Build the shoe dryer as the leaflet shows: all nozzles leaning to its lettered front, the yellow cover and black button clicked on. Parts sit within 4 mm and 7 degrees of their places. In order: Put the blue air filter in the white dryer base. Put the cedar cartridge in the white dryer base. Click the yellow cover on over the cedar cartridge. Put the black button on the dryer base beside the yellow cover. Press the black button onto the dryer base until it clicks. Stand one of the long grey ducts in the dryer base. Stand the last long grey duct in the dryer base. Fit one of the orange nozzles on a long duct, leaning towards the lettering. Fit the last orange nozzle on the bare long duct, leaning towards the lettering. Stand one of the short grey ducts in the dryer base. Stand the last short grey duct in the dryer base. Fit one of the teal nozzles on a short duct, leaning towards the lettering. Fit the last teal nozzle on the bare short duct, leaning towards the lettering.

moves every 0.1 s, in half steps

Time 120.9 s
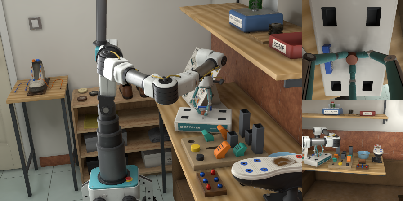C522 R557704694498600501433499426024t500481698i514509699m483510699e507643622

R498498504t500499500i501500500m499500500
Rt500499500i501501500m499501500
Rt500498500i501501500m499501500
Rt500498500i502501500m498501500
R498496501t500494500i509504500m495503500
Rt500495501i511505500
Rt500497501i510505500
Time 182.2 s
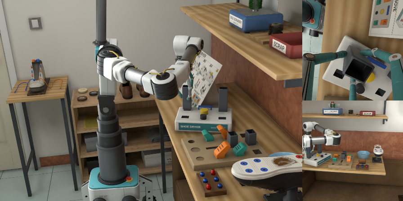C522 R535688712506599513598497480035t500480699i522514699m478514699e506638621

R498514501i474493492
R498514501
R497514502
R497514502
R498518501
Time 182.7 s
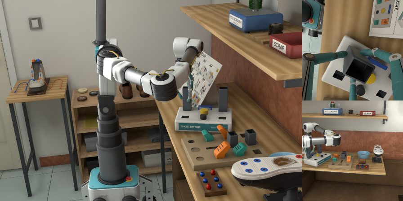C522 R535690712506599514598497479035t500480698i522514699m478514699e506639620

R498498501
hold
hold
hold
hold
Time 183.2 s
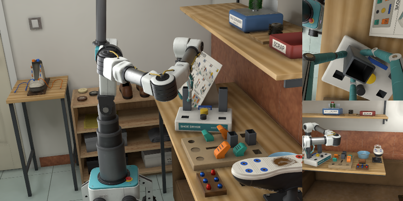C522 R535690712506599513598497479035t500480698i522513699m479514699e506639620

hold
R498496504t500504499i483496495m516495495
Rt500501500i496499499m504499499
Rt500499500i501500500m500501500
R498496501t500498500i501500500m499501500
Rt500498500i501501500m499501500
